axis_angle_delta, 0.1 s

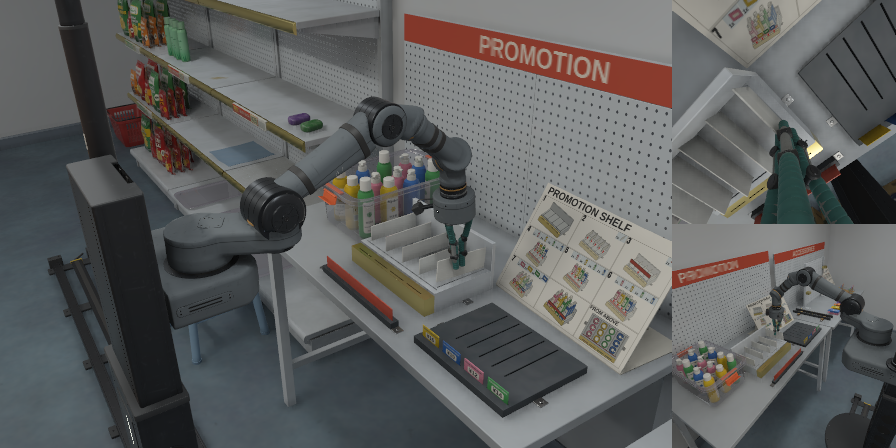R 688 -65 93, 10 0 -99, 0 -100 0, 7. Base. Camera -263 -1160 944, 43 78 -45, 86 -51 -5

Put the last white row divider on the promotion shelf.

position: 0.0 0.0 -0.5; rotation: 0.22 -0.97 -0.01 0.5; gripper: 0.0
